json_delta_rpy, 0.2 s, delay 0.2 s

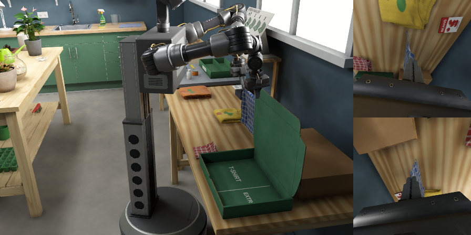R 538 -68 1052, 15 11 -98, -93 -34 -17, 2. L 466 125 1050, 24 -19 -95, 93 34 17, 2. Base. Camera 459 -1657 1658, -19 89 -41, 98 20 -2

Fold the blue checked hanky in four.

{"right": {"position": {"x": -3.8, "y": -1.4, "z": -3.7}, "rotation": {"roll": 0.1, "pitch": 0.6, "yaw": 0.0}, "grip": 0.00}, "left": {"position": {"x": -3.7, "y": -1.3, "z": -3.7}, "rotation": {"roll": 0.2, "pitch": 0.2, "yaw": 0.0}, "grip": 0.00}}
